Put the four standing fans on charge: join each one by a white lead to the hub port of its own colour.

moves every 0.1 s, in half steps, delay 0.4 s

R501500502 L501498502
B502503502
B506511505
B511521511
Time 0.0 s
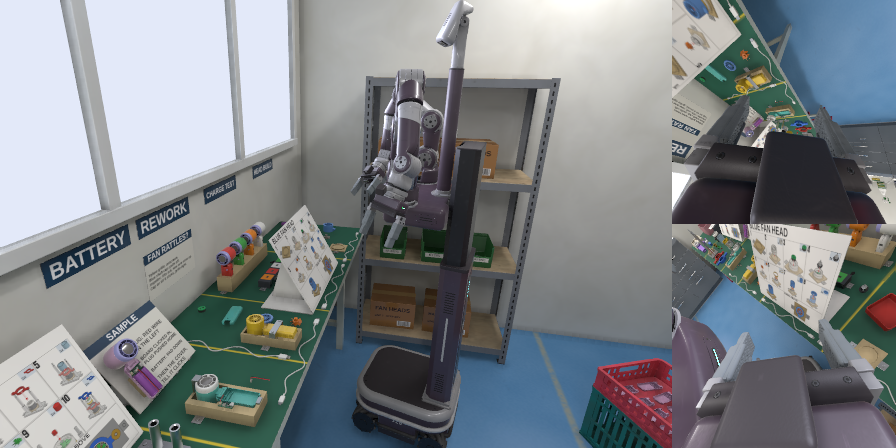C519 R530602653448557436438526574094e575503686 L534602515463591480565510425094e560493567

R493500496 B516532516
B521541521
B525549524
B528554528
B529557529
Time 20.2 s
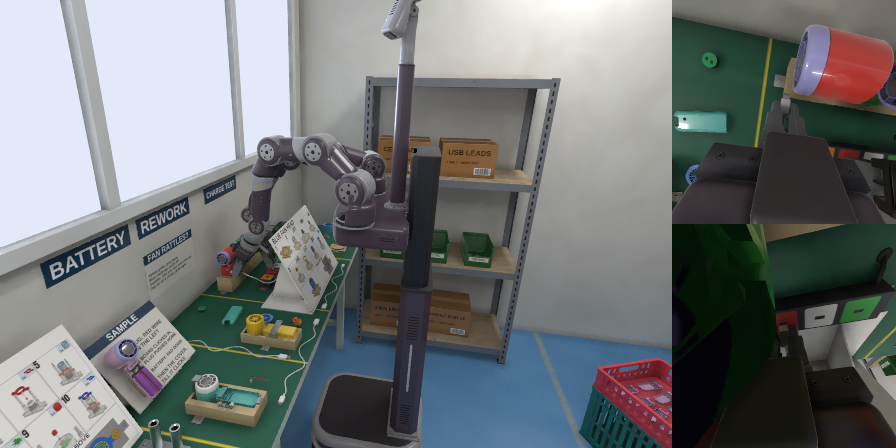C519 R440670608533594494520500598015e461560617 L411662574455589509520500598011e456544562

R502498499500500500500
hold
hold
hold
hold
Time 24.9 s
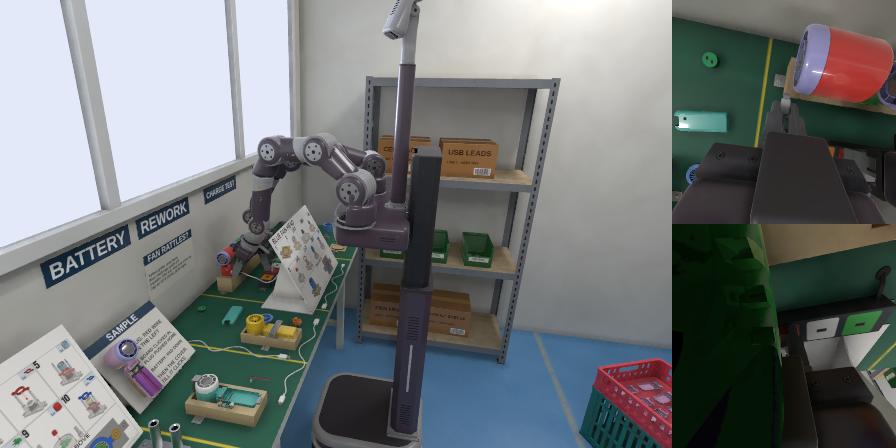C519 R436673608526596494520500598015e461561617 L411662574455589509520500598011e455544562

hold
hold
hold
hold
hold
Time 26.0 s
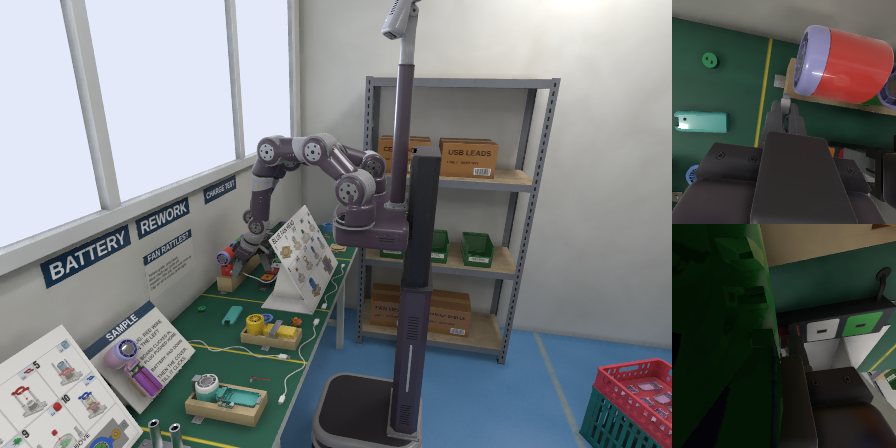C519 R436673608524597495520500598015e461559617 L411662574456589509520500598011e456544562

hold
hold
R504498501500500500513
hold
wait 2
R502494499
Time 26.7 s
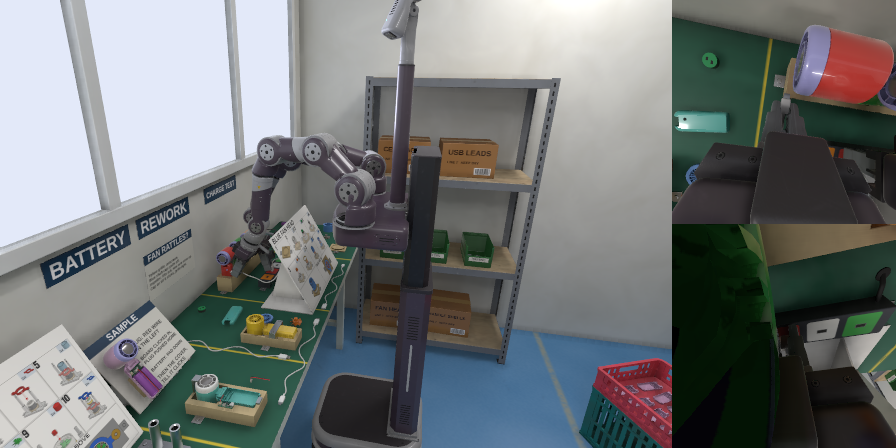C519 R436673608524597494520501598015e461560617 L411662574455589509520500598011e456544562

R501474504 L502498499501500496500
R499448511 L499496498502498491500
R493420527504498501503 L496492499500496487500
R488400543510494505504 L492490500502496485500
R480394554519482515500 L493490504502496485500
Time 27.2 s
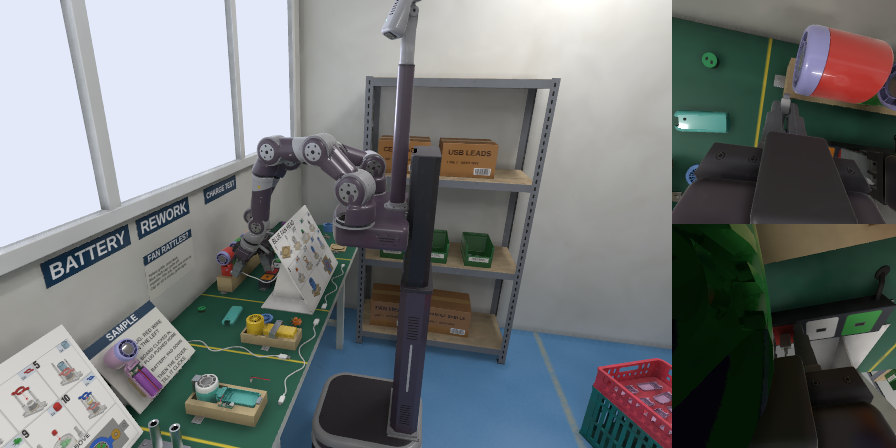C519 R437671609525597495520501598028e461558617 L411662574457590509520499598011e455544562

R478396559529472527500 L500490506502498487500
R478402561524468539500 L510494514502498491500
R483406561513468546504 L518496518
R492410567502474549500 L521500521
R500412573492478552500 L519502522499502504500
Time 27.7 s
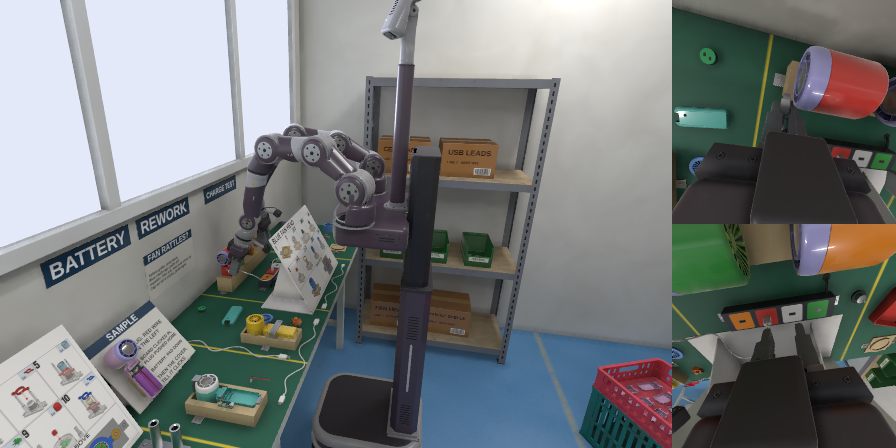C519 R432647620512599509509490599032e468535620 L409661575468594510517495598011e454542560

R506416577487482554500 L515504516498502507500
R509420581485486554500 L512502513498502509500
R509422581482488553500 L507502510499504511500
R508426577480490552500 L502502508499504511500
R508442562483492542500 L501502504497504511500
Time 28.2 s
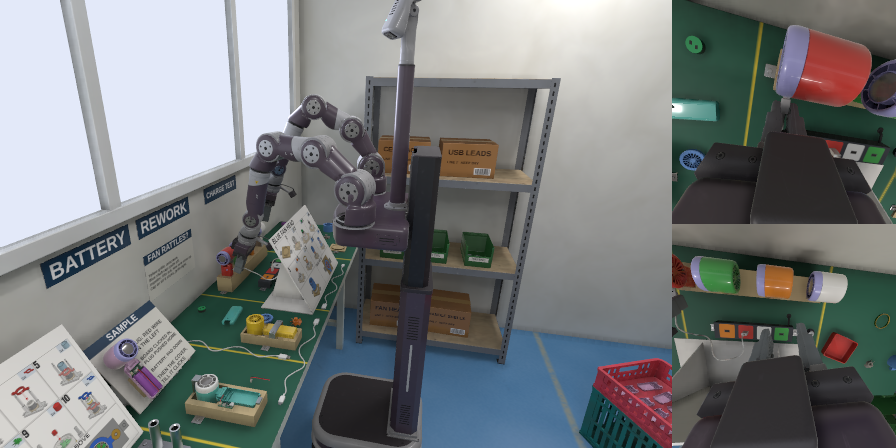C519 R430623639464593507492489599036e488510632 L413661580467594509517496598011e455542565

R506462542489496528500 L499500502497502511500
R502480520496498514500 L500500500500502508500
hold
L501498496500500500500
R501498498
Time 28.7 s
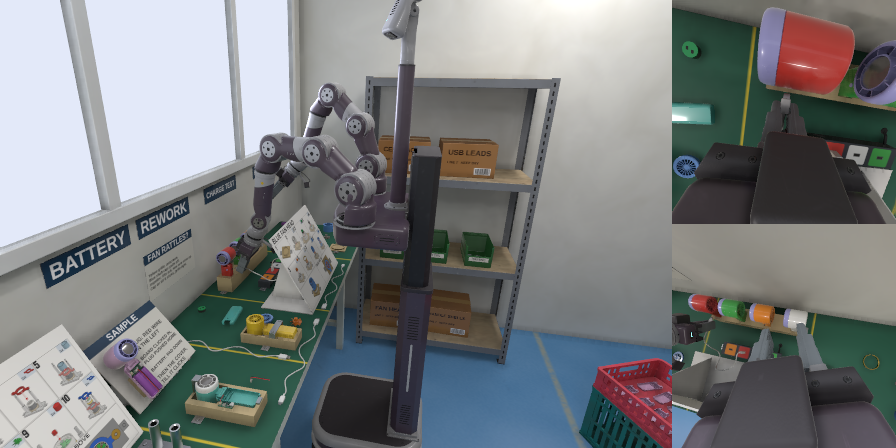C519 R432606657430571490486500599036e501503648 L414662582459591508520500598011e457543568

hold
hold
hold
hold
hold
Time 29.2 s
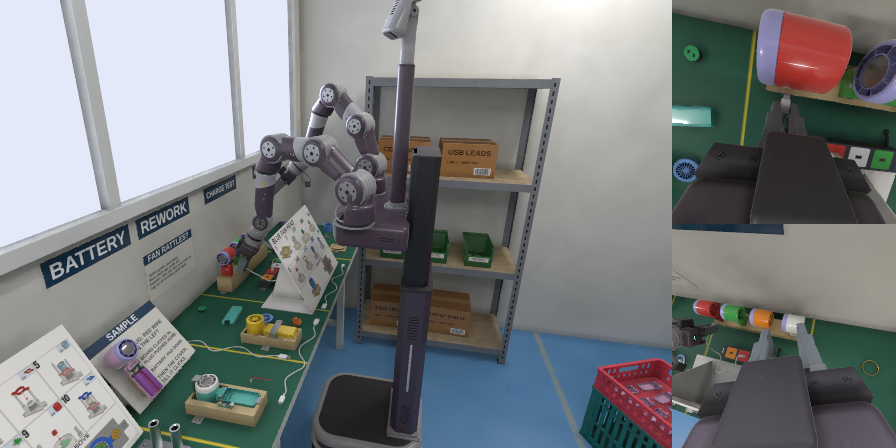C519 R432605658429570489485500599036e501503649 L414662582458590509520500598011e457543568

hold
R503498497 L499500498
L498502499
R501498498 L496502499
L496502499
L496502499
L494502500
L494502500
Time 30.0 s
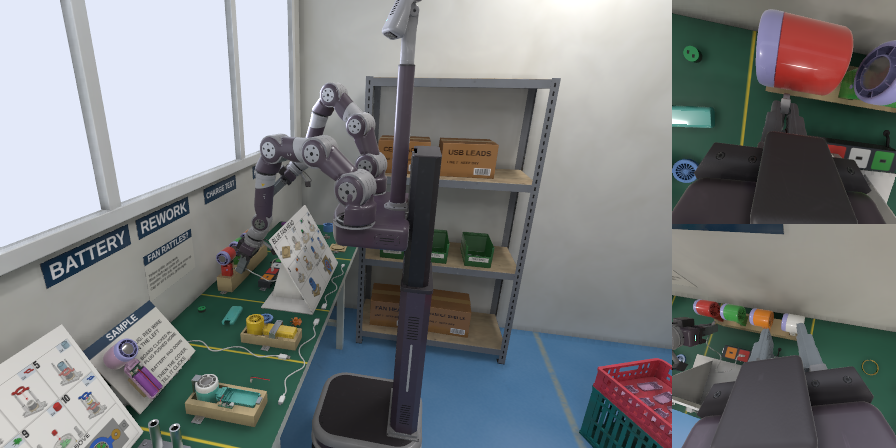C519 R432605658429570490485500599036e501503649 L413662582458590509520500598011e456544568

L494502500
L502498499
hold
hold
L503498497
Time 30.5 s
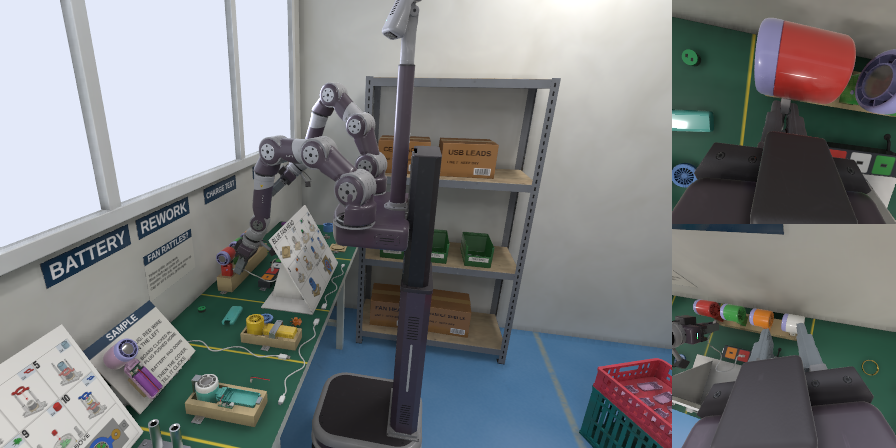C519 R432605658429570490485500599036e501503649 L411663582457590509520500598011e455545568

hold
hold
hold
L498498499
L496498499
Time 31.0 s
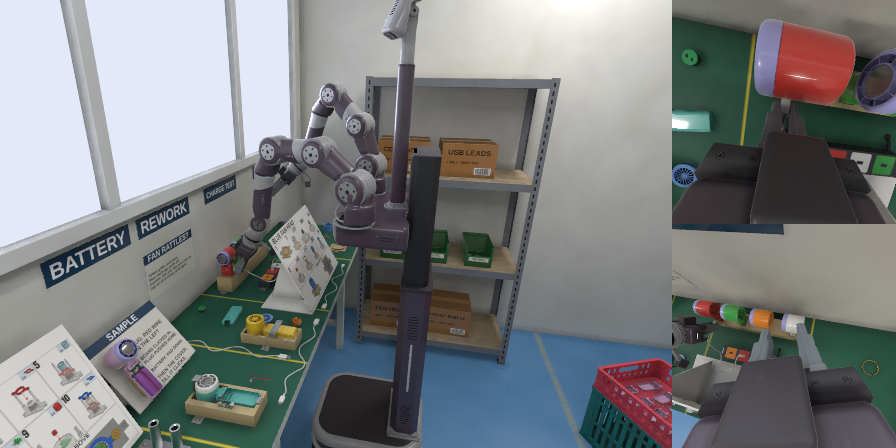C519 R432605658429570489485500599036e501503649 L412663582458590509520500598011e456545568

L494498500
L490500501
L488500501
L486500502
L484500503
L482500503
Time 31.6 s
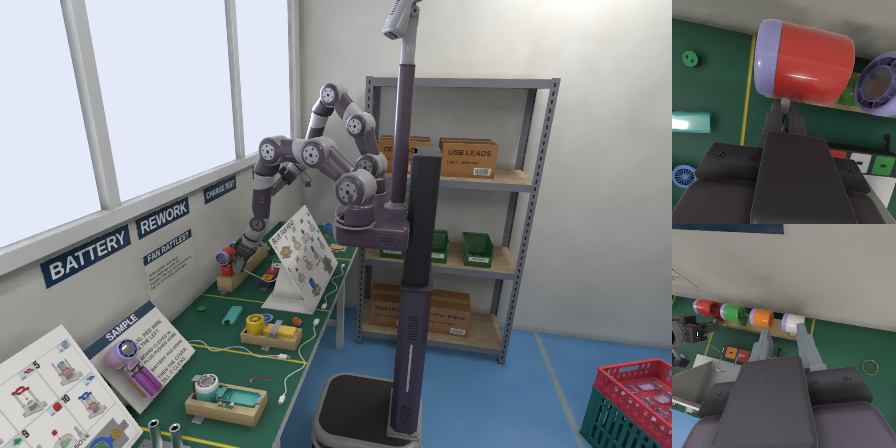C519 R432605658429570490485500599036e501503649 L411663582458590508521500598011e455545568

L478500504
L476500505
L478500504
L498500499501500502500
hold
